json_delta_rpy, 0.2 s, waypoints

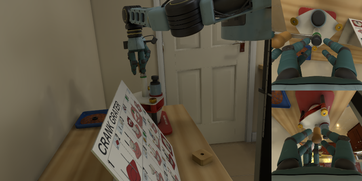R 470 -165 272, -4 53 -85, -100 -6 0, 23, tips 18 -20 131, 19 20 131, -19 20 131, -19 -21 131. L 483 -57 257, 0 0 -100, -11 99 0, 32, tips 18 24 131, 19 -24 131, -19 -23 131, -19 23 131. Base. Camera 480 814 414, 2 -96 -27, -99 0 -10

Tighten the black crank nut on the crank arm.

{"right": {"position": {"x": -0.1, "y": 0.3, "z": 0.1}, "thumb": {"thumb_x": 0.0, "thumb_y": -0.2, "thumb_z": 0.1}, "index": {"index_x": 0.0, "index_y": 0.4, "index_z": 0.1}, "middle": {"middle_x": 0.0, "middle_y": 0.2, "middle_z": -0.2}, "ring": {"ring_x": 0.0, "ring_y": -0.3, "ring_z": 0.3}}, "left": {"position": {"x": 0.0, "y": 0.1, "z": 0.0}, "rotation": {"roll": 0.0, "pitch": 0.0, "yaw": -0.1}, "grip": 0.20, "thumb": {"thumb_x": 0.0, "thumb_y": -5.0, "thumb_z": 0.0}, "index": {"index_x": 0.0, "index_y": 5.0, "index_z": 0.0}, "middle": {"middle_x": 0.0, "middle_y": 5.0, "middle_z": 0.0}, "ring": {"ring_x": 0.0, "ring_y": -5.0, "ring_z": 0.0}}, "base": {"forward": -0.1, "left": -0.1, "turn_left": 0.0}}
